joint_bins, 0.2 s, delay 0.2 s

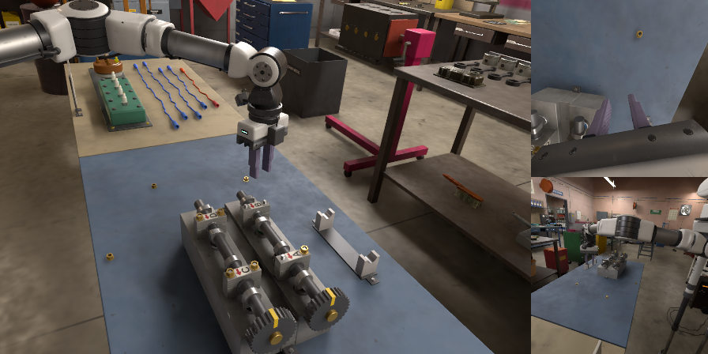R joints -18 98 99 74 80 83 25, 823 -198 108, 0 0 -100, 99 17 0, 31. Torso joints 628. Base. Camera 357 -744 530, 56 64 -52, 77 -63 6

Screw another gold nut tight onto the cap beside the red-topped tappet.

121 123 134 118 129 122 94 71 128 128 128 128
